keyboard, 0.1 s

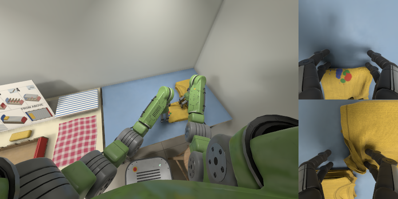R 300 728 450, 5 100 2, -97 5 -24, 84, tips 18 -50 147, 18 50 147, -18 50 147, -18 -50 146. L 91 734 359, 0 100 0, -24 0 97, 93, tips 18 55 147, 18 -54 146, -18 -55 147, -18 55 147. Base. Head -8 56. Camera 1534, 0 83 56, 100 0 0

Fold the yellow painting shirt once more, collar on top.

L> r3 x5 thumb 0 -1 0 index 0 5 0 middle 0 3 0 ring 0 -4 0
